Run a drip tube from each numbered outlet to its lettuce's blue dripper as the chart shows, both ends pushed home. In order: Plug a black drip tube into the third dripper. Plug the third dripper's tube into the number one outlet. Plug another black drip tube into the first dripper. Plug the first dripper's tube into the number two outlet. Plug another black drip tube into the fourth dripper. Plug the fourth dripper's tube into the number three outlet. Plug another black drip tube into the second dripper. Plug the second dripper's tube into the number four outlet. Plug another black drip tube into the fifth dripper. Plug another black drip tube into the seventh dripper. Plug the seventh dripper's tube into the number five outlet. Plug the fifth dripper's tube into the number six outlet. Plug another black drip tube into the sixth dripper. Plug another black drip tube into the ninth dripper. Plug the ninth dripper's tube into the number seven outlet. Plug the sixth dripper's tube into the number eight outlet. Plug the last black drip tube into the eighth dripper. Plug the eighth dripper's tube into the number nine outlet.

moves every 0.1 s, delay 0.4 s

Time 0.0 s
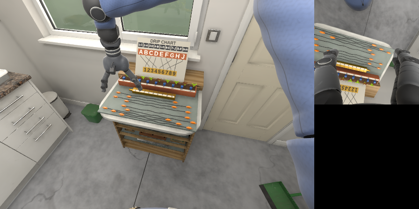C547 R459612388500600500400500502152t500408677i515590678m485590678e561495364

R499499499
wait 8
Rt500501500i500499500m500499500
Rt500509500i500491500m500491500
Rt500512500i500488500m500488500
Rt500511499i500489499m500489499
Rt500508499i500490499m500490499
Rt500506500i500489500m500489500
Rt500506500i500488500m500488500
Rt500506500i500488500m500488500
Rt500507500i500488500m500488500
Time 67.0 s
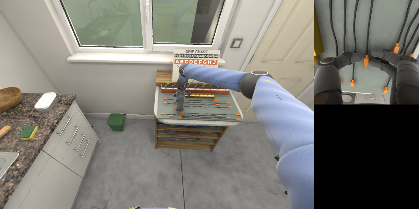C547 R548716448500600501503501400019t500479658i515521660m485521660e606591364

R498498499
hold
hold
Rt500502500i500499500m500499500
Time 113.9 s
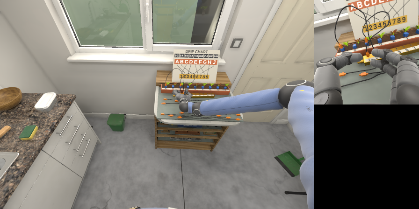C547 R552689462506539592594528482021t500477659i515521660m485521660e640591346

R480499482480509515500
R480499482480511514500
R480499482479513513500
R477500480476516512500
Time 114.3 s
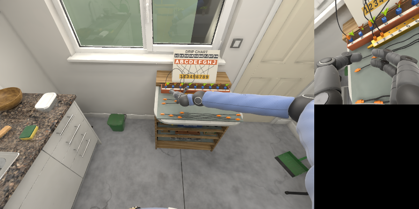C547 R542688453495561579581549468021t500477659i515521660m485521660e647600338

R476501480475519510500e455502530
R474501480474522508500e450496534
R474502479474524505500e450480538
R474502478474526503500e450466540
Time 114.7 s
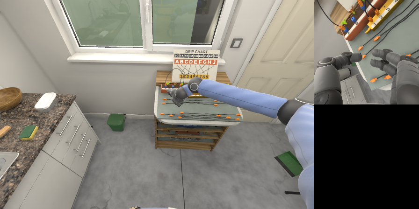C547 R534688445490579561563552442021t500477659i515521660m485521660e640606340

R477501481476525501500e452461537
R480502483479523499500e454465531
R485502487484518498500e462475522
R489501491489513498500e472484514
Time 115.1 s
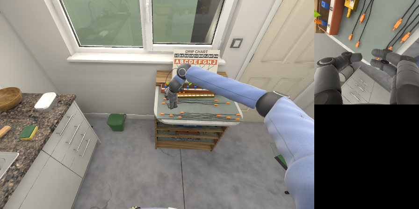C547 R524690435493595532534532412021t500477659i515521660m485521660e622604352

R494500495494507499500e481492509
R497499497497503499500
R499499498
hold
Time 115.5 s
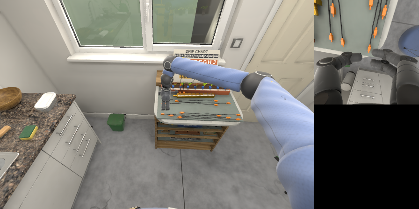C547 R517691428499600505502505400021t500477659i515521660m485521660e606590364

hold
R500509499e498498501
R501520499501499500500e498495502
R502532500e496491503
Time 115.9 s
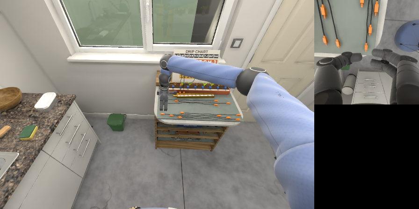C547 R515692426500600499495499400021t500477659i515521660m485521660e601588366

R504539501e493490504
R504537501500499501500e493501502
R503531500e496512498
R501521498
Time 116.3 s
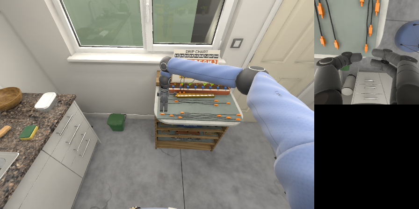C547 R516696426501600500496500400021t500477659i515521660m485521660e601587367

R500511498501500500500
R498504499
R498500499
hold
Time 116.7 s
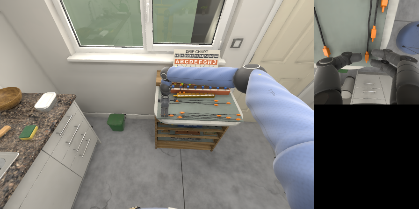C547 R518712427500600499497499400021t500477659i515521660m485521660e598586368

hold
R499499499t500505500i500496500m500496500
R499500499t500506500i500495500m500495500
R499500499i500495500
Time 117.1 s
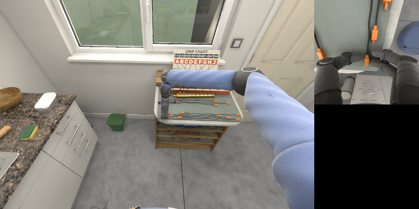C547 R518716427500600500497500400021t500477659i515521660m485521660e598588367

Rt500503500i500495500m500495500
Rt500503500i500495500m500495500
Rt500503500i500495500m500495500
Rt500498500i500495500m500501500
Ri500495500
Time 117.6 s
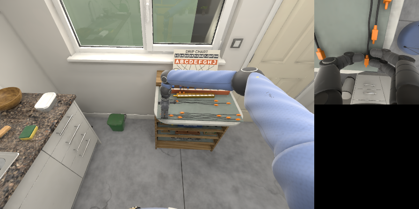C547 R518716427500600500497500400012t500483658i515517660m485517660e598589367

R499497499i500495500
R499494499i500495500
R499488499i500494500
R499484499t500502499i500499499m500499499
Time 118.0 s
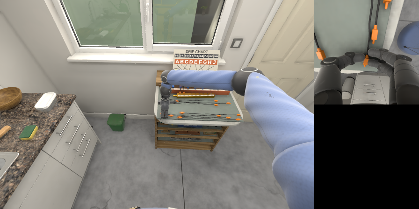C547 R518716427500600500497500400007t500484659i515512660m485514661e598588367

R499483499t500506498i500498498m500496499
R500486499t500507497i500497497m500495498
R500491499t500505498i500497498
hold
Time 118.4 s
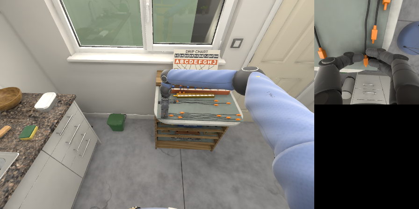C547 R518714427500600500497500400007t500482659i515506661m485516660e598587367

Rt500505497i500497498m500495498
hold
R499500499t500506497i500496498
R499504499
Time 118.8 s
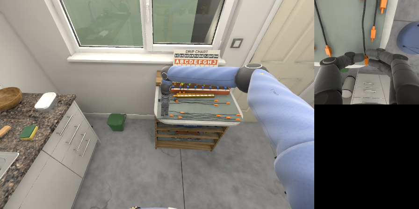C547 R518709427500600500497500400004t500484659i515506660m485515660e600585368

R499509499m500495498
R499513498t500506497i500496498m500494498
R499514499
R499510499t500507497
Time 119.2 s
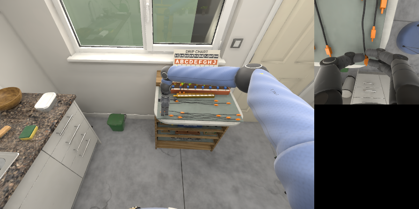C547 R518709427500600500497500400003t500484658i515505659m485514660e600585368

R498505499
R498502499t500508496i500495497m500493497
Ri500494497
Rt500509495i500493496m500492497
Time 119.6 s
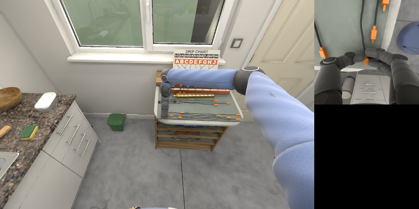C547 R518715427500600500497500400003t500484659i515505659m485514660e598588367

Rt500510494
hold
R498502498t500506496i500499498m500495498
Rt500499499i500508500m500501500
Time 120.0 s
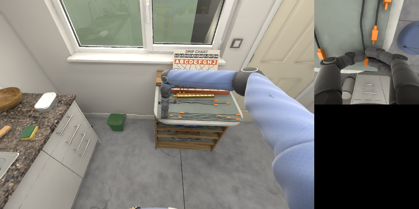C547 R518716427500600500497500400002t500485659i515505660m485514659e598589368

R497502498t500494500i500514500m500506501
Rt500494501i500514501m500506502
Rt500495501m500505501
Rt500496501i500506501m500504501
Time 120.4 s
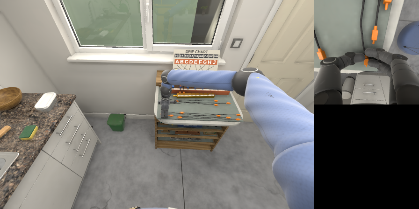C547 R518716427500600500497500400002t500485658i515505660m485514659e598589367

Rt500497501i500504501
hold
Ri500503501
R500500499t500505501i500497501m500496501
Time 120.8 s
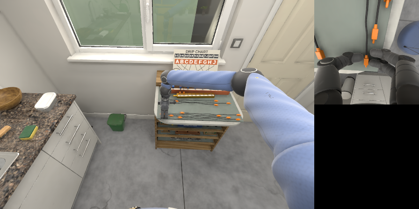C547 R517717427500600500497500400017t500479658i515518659m485519660e598589367

R500501499t500506500i500496500m500495500
Ri500495500m500495500
R500502499t500504500i500495500m500495500
Ri500495500m500495500
Rt500499500i500495500m500495500
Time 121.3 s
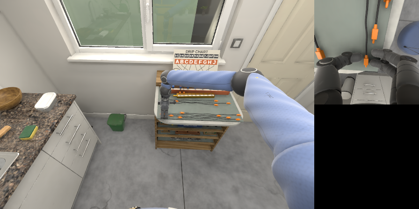C547 R517717427500600500497500400020t500478659i515521660m485520660e597589367

Rt500498500i500495500m500501500
Ri500495500
R500501499
R500498499i500496501
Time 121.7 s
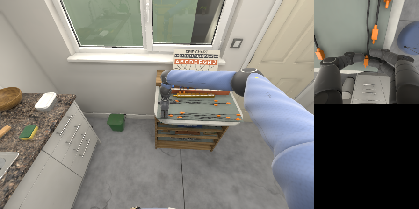C547 R517717427500600500497500400009t500483659i515515660m485515660e597589368

R500495499i500496500
R500489499i500495500
R499484499i500495500
R499483499t500502500i500500499m500499500
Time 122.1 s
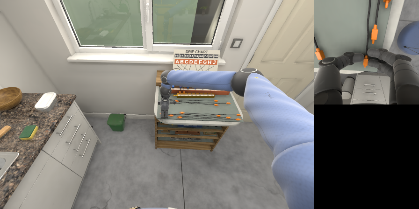C547 R517717427500600500497500400008t500482658i515511660m485515660e597589368

R499486499t500506498i500498498m500496498
R499491499t500507497i500497498m500495498
Ri500497498
hold
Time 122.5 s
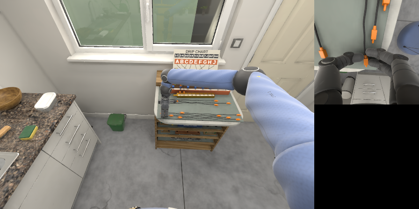C547 R518713427500600500497500400007t500481659i515506660m485516660e599587367

Ri500497498
Rm500495498
R500498500502498498500
R502496502504496496500t500505497i500496498
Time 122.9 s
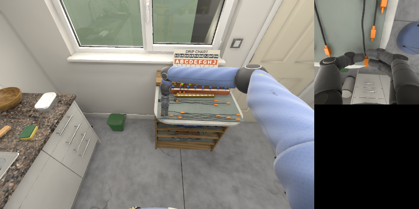C547 R518710427500600500497500400004t500484658i515506660m485515660e599585368

R505492506508493492500
R508489511512489489500t500506497m500495498
R512485516516484485500i500496498m500494498e490478507
R516483520518482482500t500507497i500495498e487474508
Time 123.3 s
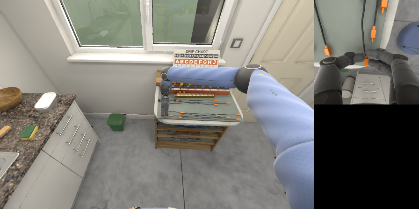C547 R518710427501600501498501400004t500484658i515506659m485515660e599585368

R520480523519481481500t500508496i500494497m500493497e490478506
R523480525519481481500t500509495m500492496e494481504
R527482526519481481500t500510495i500493496m500491496e498481503
R531483526520481481500
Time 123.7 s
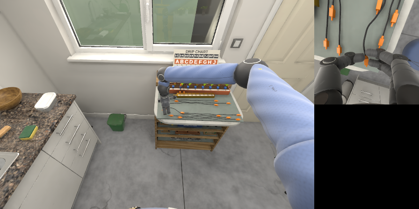C547 R522706432514597519516516403004t500484658i515505659m485515660e597578370

R536485525520481481500
R539487525519481481500e523495494
R538488524518483483500e530498492
R537491520516484485500e518484495
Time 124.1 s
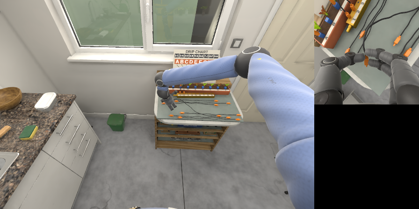C547 R533698445529582550549532419002t500485658i515505659m485515660e595568372

R533492516514486487500e503474500
R524492512511490490500e496479502
R516495507507493494500e498487501
R512496506506494495500e501494500
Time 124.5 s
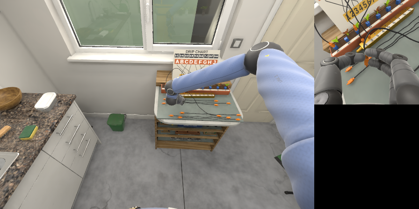C547 R548692457530556577577534445002t500485658i515505659m485515660e603564370

R513497506505494495500e513502496
R513497506505494495500
R514497505505494496500
R513496506506494496500e536529484
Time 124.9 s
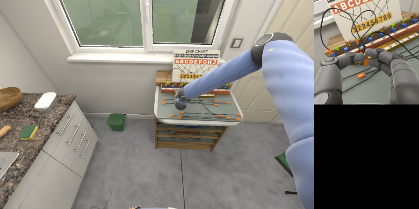C547 R559689463524539589589529464002t500485658i515505659m485515660e604555370

R515496507506494495500e535535483
R517495509507493494500e524533486
R515495510508493494500e513526489
R515496510508493494500e508525492
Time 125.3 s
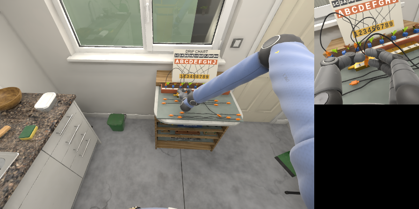C547 R565688466519531593593524472002t500485658i515505659m485515660e612558367

R513496514508493494500e505525493
R513496524508493494500e503529493
R510497534507494495500e499530494
R501499540505496497500e490526499
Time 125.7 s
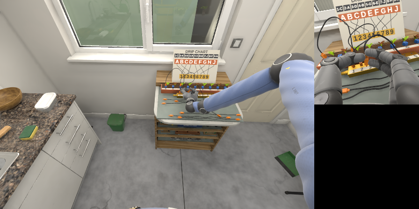C547 R571687470514522596597518481002t500485658i515505659m485515660e625571360

R494500540e483521504
R491501534e483518504
R492501526
R495502515
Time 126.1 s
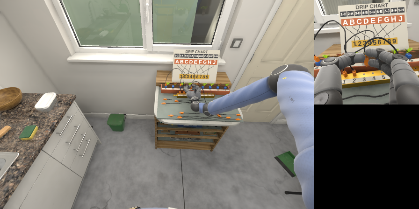C547 R577686481507512599599511492002t500485658i515505659m485515660e626580358

R497500508
hold
hold
hold
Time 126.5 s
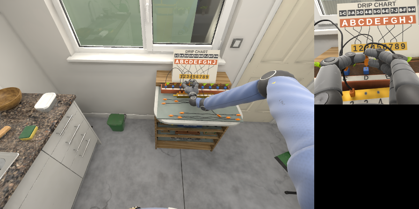C547 R574687496505509599599511494002t500485658i515505659m485515660e620587359

hold
hold
hold
hold
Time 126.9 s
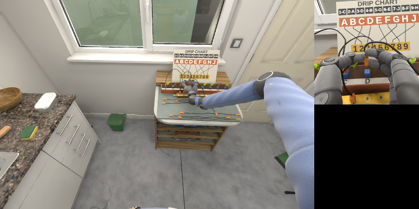C547 R574687498505510599599511494002t500485658i515505659m485515660e619588360

hold
R499498499500500499500
hold
R498498499
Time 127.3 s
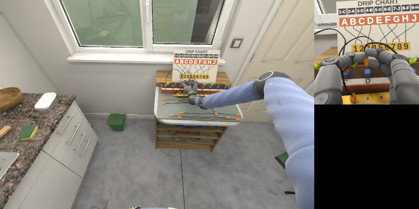C547 R574687498505510599599511494002t500485658i515505659m485515660e619588360

hold
hold
hold
hold
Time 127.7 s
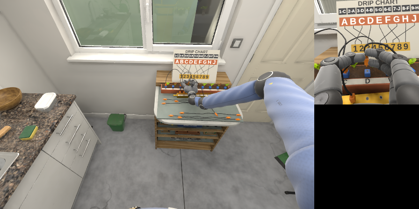C547 R574687498505510599599510494002t500485658i515505659m485515660e619588360

hold
hold
hold
hold
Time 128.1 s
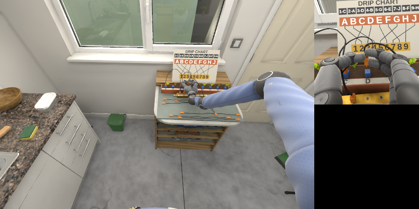C547 R574687498505510599599510494002t500485658i515505659m485515660e619588360

hold
R499502498498502498500
R499505497496503497500t500514492i500489494m500487494
R498507498496503496500t500516490i500488493m500485493
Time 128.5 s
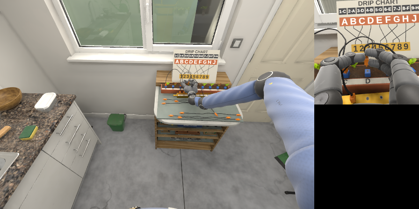C547 R574687498505510599599510494002t500485658i515505659m485515660e619588360

R499506499497503496500
R499505500t500516490i500488493
R500503501m500485492
R499503500
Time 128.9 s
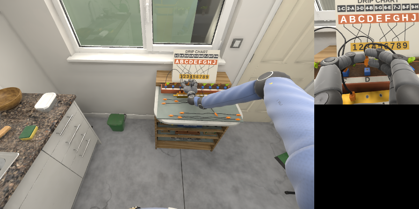C547 R574689498508512599599508491002t500485658i515504659m485515660e619588360

R498501499i500488492
hold
hold
R499500498503500501500t500521486i500484490m500481490
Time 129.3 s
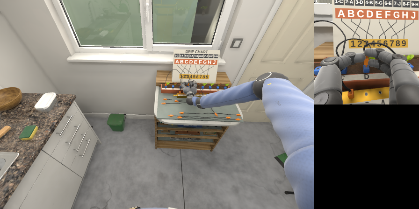C547 R574692498511515598599504488001t500485658i515504659m485514660e617589360

R499500497506500501500t500522485i500483489m500481489
R499502497m500480489
R498505498502500500500
R498508498
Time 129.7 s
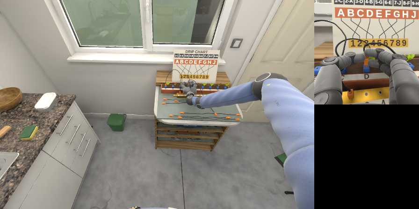C547 R574692499511515598599504488001t500485658i515504659m485514660e617590360

R499511498
R499513498
R498515498
hold
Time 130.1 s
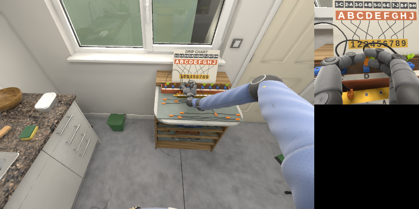C547 R574693498511510599599506488000t500486658i515503659m485514660e615593360

R499509499
R499504498
R499498498
R499498497
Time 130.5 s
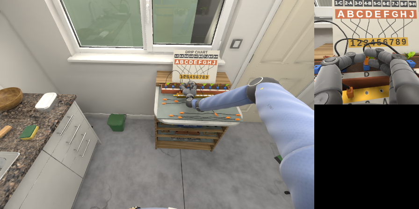C547 R574695499511509599599506488000t500486658i515503659m485514660e613596361

R498498497
hold
hold
R499497498500500500500
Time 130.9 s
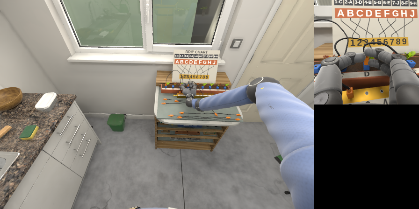C547 R574695499511510599599506488000t500486659i515503659m485514660e614594361

hold
hold
hold
hold
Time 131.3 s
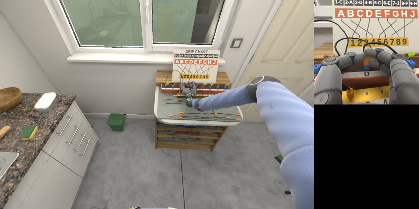C547 R574694498511510599599506488000t500486659i515503659m485514661e614594360

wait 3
Rt500523484
Rt500519487i500487491m500482490
Rt500508494i500500496m500493495
Rt500496499i500514500m500504499
R499498499t500492500i500517501m500507500
Rt500491500i500516501m500507500
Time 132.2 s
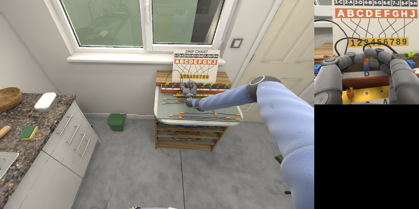C547 R574694498511510599599506488000t500486659i515503659m485514661e614593360

Rt500493501i500508501
Rt500495500i500502500m500501500
hold
R498498496i500499500
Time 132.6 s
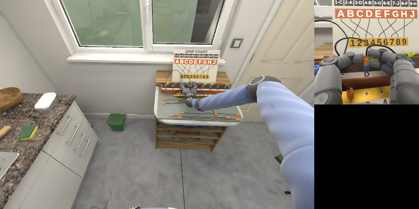C547 R574694498511510599599506488011t500482658i515514659m485517660e614594360

R498497493501500500500t500500501
R498495487t500501501
R497495479t500502500
R496494470t500502500
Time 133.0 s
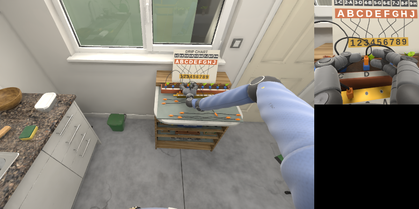C547 R574694498511510599599506488024t500475658i515522660m485521660e614594360

R495493461t500502500
R497492456497499499500
R503492454493498498500
R512491459488496498500e540464486
